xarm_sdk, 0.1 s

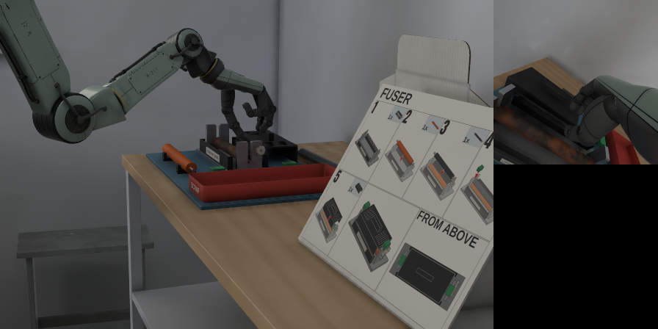R 704 180 96, 21 -2 -98, 97 -9 21, 35, tips 20 29 148, 31 83 150, 8 83 150, -13 48 79. Base. Camera -44 -1432 411, 41 89 -22, 91 -42 1
arm.set_servo_cartesian([704.5, 179.7, 95.6, 168.1, 0.0, 84.7])
arm.set_gripper_position(260)
arm.move_thumb(19.6, 28.7, 148.3)
arm.move_index(30.9, 82.9, 149.9)
arm.move_middle(7.9, 83.4, 150.1)
arm.move_ring(-13.4, 48.4, 79.3)
base.move(0.0, 0.0, 0.0)

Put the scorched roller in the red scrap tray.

arm.set_servo_cartesian([673.4, 196.1, 92.4, 172.9, 0.2, 84.9])
arm.set_gripper_position(262)
arm.move_thumb(19.8, 28.8, 148.3)
arm.move_index(30.9, 83.5, 149.9)
arm.move_middle(7.8, 83.6, 150.1)
arm.move_ring(-13.6, 48.7, 78.6)
base.move(0.2, 0.0, 0.0)
